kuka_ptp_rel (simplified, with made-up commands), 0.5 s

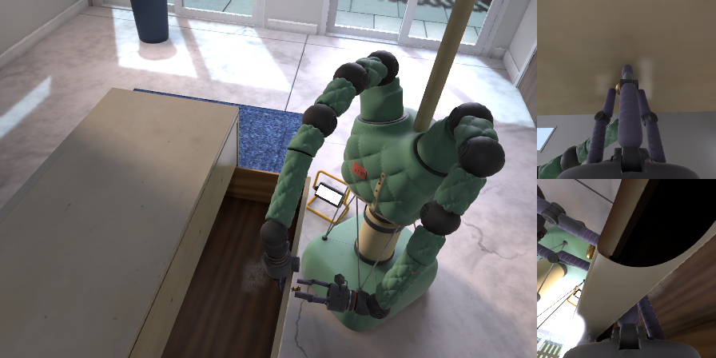R joints -16 86 14 39 -15 51 -78, 601 106 544, -11 11 -99, 96 26 -8, 3. L joints 39 70 66 19 -89 -74 -143, 562 146 539, 71 -71 0, 64 64 -44, 40. Torso joints 100. Camera 1100 680 1692, -43 -59 -68, -83 56 5

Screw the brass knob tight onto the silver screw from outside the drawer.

R: GRIP(0.0)
L: PTP_REL {A1 0.06, A2 1.55, A3 -9.98, A4 13.25, A5 1.79, A6 -0.23, A7 56.15}
